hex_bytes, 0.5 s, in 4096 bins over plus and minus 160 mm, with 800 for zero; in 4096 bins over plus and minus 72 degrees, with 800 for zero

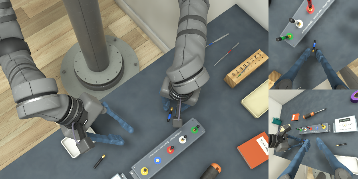R -32 664 141, 63 76 -11, -60 40 -69, 24. L 122 790 254, 0 100 0, -95 0 32, 22. Camera 821, 0 93 37, 100 0 0

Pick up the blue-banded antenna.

800800800800800800CF180880089A8018087FDE62
